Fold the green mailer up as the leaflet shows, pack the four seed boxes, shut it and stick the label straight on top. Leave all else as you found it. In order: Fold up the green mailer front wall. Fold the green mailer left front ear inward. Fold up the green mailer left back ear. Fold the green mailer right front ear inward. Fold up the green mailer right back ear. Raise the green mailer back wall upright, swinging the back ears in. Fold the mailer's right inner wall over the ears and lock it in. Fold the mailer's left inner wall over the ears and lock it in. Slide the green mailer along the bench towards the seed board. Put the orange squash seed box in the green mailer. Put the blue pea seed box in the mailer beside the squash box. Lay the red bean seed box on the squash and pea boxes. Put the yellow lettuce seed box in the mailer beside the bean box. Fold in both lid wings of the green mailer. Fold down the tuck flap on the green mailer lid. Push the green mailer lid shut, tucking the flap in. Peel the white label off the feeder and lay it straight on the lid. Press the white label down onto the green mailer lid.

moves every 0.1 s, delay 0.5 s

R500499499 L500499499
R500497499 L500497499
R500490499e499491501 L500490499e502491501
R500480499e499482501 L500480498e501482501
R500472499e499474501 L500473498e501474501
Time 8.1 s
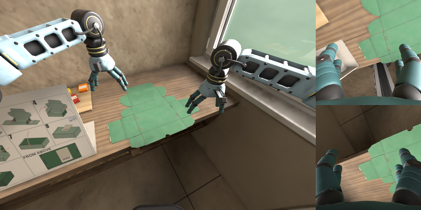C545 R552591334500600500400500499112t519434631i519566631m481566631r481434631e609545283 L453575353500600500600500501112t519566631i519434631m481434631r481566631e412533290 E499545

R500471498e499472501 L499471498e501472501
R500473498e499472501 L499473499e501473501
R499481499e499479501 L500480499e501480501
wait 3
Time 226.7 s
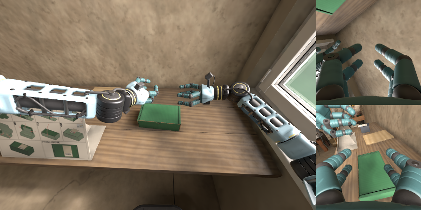C546 R531586352405524522526517595063t519461631i519540631m481541631r481457631e611587270 L495576351544534583429456555025t519520631i519480631m481480631r481520631e402534285 E500545

R496471485498494497500i500497500m500496500r500505500 L496482513517516525500
R498487492t500504499i500494499m500494499r500505499 L498492505508507512500
R499496497t500501500i500499500m500498500r500502500
hold
Rt500498500m500501500
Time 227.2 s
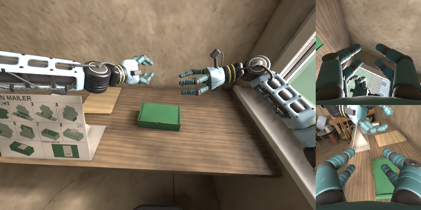C546 R528564341406532508515520597050t519468631i519534631m481535631r481465631e614576273 L493561364559529575502406535027t519522631i519478631m481479631r481522631e404519277 E500545

Rt500499500
B500503500
B500509501
B501516501
B502522502
B502529503
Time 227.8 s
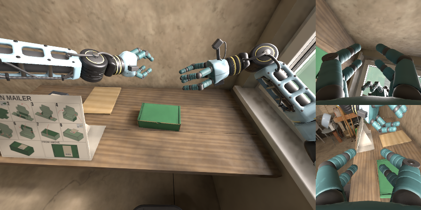C546 R528559338406534504511521597045t519469631i519531631m481531631r481469631e613573275 L493558366562531572521405523027t519522631i519478631m481478631r481522631e407514276 E500545

B502535504
B502541504
B502546504
B502551504
B503555505
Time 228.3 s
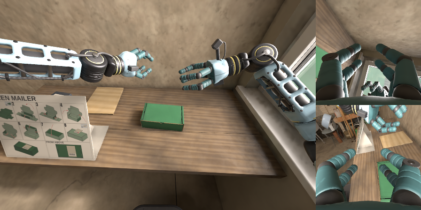C546 R527559338406534504511521597046t519469631i519531631m481531631r481469631e612573276 L492558366562531572521405523027t519522631i519478631m481478631r481522631e406514276 E500545

B503559506
B503563506
B503566506
B503569506
B504570507
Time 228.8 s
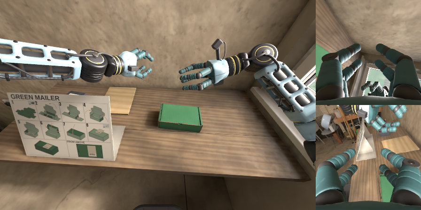C546 R527559338406534504511521597046t519469631i519531631m481531631r481469631e612573275 L492558366562531572521405523027t519522631i519478631m481478631r481522631e406514276 E500545

B504571507
B504571507
B503571506
B503571506
B503569506
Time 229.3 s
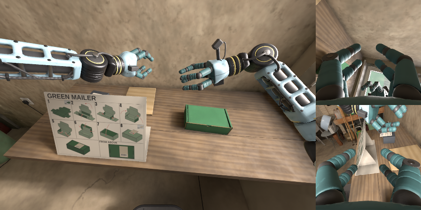C546 R528559338406534504511521597046t519469631i519531631m481531631r481469631e613573275 L493558366562531572521405523027t519522631i519478631m481478631r481522631e407514276 E500545

B503567506
B503564506
B503560506
B503556506
B503552505
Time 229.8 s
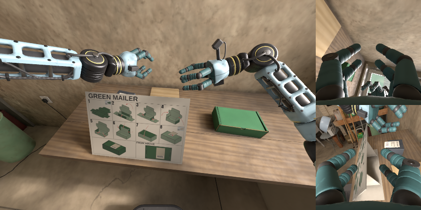C546 R528559338406534504511521597046t519469631i519531631m481531631r481469631e613573275 L493558366562531572521405523027t519522631i519478631m481478631r481522631e407514275 E500545

B503547504
B502542503
B502536503
B501530503
B501523503
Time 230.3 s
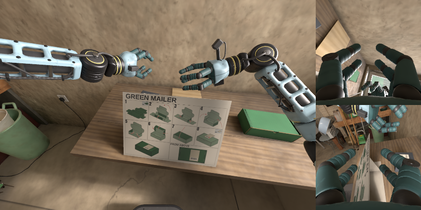C546 R528559338406534504511521597046t519469631i519531631m481531631r481469631e614573275 L493558366562531572520405523027t519522631i519478631m481478631r481522631e408514276 E500545

B501517502
B501510501
hold
hold
hold
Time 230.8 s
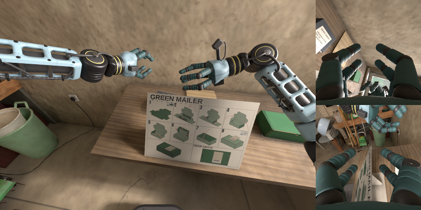C546 R528559338406534504511521597046t519469631i519531631m481531631r481469631e614573275 L493558366562531572520405523027t519522631i519478631m481478631r481522631e408514276 E500545

hold
hold
L498503499
L499522497499498500500
L500543494498497501500
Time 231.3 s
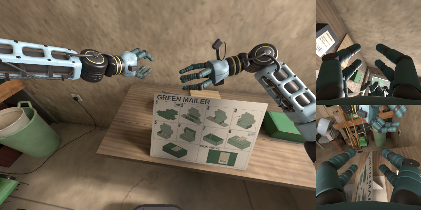C546 R528559338406534504511521597046t519469631i519531631m481531631r481469631e613573275 L493558366562531572520405523027t519522631i519478631m481478631r481522631e407514276 E500545

L500557493498496501500
L501561492498496501500
L504561493498497501500
L507560493e501543524
L510558494499499501500e503544523
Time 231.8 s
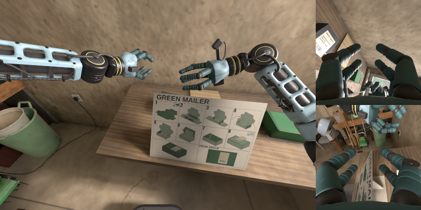C546 R528559338406534504511521597046t519469631i519531631m481531631r481469631e613573275 L493560366561531572520405524027t519522631i519478631m481478631r481522631e407515277 E500545

L512556494498500502500e507542521
L513555494e510540519
L512551494e513537517
L508536495e509526511
Le507512506
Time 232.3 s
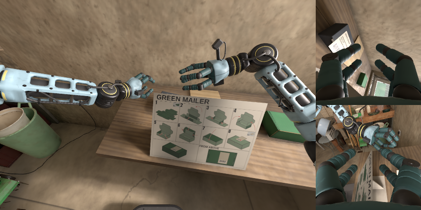C546 R528559338406534504511521597046t519469631i519531631m481531631r481469631e613573275 L494585364557534574521406528028t519522631i519478631m481478631r481522631e406530286 E500545

L501505498
hold
hold
hold
hold
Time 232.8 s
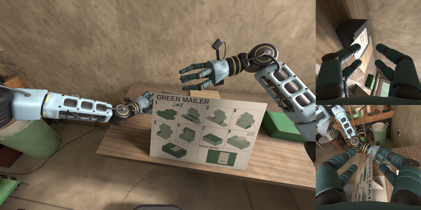C546 R528559338406534504511521597046t519469631i519531631m481531631r481469631e613573275 L499608362557537574522407529028t519522631i519478631m481478631r481522631e410546293 E500545

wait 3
L507512500506500496500
L514525500512500491500t500499500i500501500m500501500r500499500
L519534501517499487500
L519533503518499486500m500502500
L517527506516500488500t500495498i500506498m500507498r500494498
